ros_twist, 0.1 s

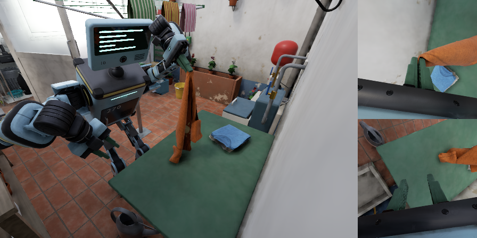R 563 -276 1003, 0 50 -87, 0 87 50, 38. L 611 66 1230, 77 -1 -63, -63 1 -77, 3. Base. Camera 1011 -416 1409, -57 62 -55, 72 69 3

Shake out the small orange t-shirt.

right_twist: {linear: {x: 0.000, y: 0.000, z: 0.000}, angular: {x: 0.00, y: 0.00, z: 0.00}}
right_gripper: {position: 0.038}
left_twist: {linear: {x: 0.000, y: 0.000, z: 0.000}, angular: {x: 0.00, y: 0.00, z: 0.00}}
left_gripper: {position: 0.006}
cmd_vel: {linear: {x: 0.000, y: 0.000}, angular: {z: 0.00}}
